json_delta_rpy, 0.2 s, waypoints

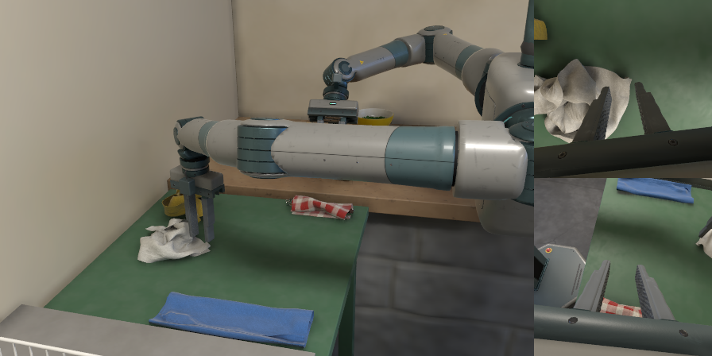R 480 -230 178, 0 71 -71, 100 0 0, 40. L 749 -12 49, 0 0 -100, -96 29 0, 38. Base. Camera 241 1066 694, 27 -88 -39, -96 -28 -4

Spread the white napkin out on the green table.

{"right": {"position": {"x": 0.1, "y": -0.3, "z": -0.1}}, "left": {"position": {"x": -4.4, "y": -0.6, "z": 0.3}, "rotation": {"roll": -0.3, "pitch": -0.3, "yaw": 11.0}}, "base": {"forward": 0.1, "left": -0.2, "turn_left": 0.0}}
